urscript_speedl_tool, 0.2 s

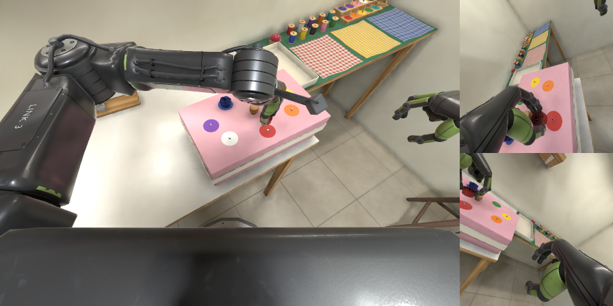R 416 352 258, -1 96 26, -26 -26 93, 43, tips 15 18 124, 24 76 125, 6 76 125, -10 40 66, -21 39 59. L 99 384 316, 1 100 0, -47 1 -88, 26, tips 15 -26 124, 24 -66 125, 6 -69 125, -10 -43 56, -22 -41 51. Base. Head 0 62. Camera 569, 0 88 47, 100 0 0

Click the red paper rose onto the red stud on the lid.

speedl(in_tool([0.000, 0.000, 0.000, 0.00, 0.00, 0.00]), a=5) # right
rq_move(140) # right
set_thumb([0.000, 0.000, 0.000]) # right
set_index([0.000, 0.000, 0.000]) # right
set_middle([0.000, 0.000, 0.000]) # right
set_ring([0.000, 0.000, 0.000]) # right
set_little([0.000, 0.000, 0.000]) # right
speedl(in_tool([0.026, -0.001, 0.018, 0.00, 0.00, 0.00]), a=5) # left
rq_move(227) # left
set_thumb([0.000, 0.000, 0.000]) # left
set_index([0.000, 0.000, 0.000]) # left
set_middle([0.000, 0.000, 0.000]) # left
set_ring([0.000, 0.000, 0.000]) # left
set_little([0.000, 0.000, 0.000]) # left
set_base([0.000, 0.000, 0.00])
set_head([0.00, 0.00])
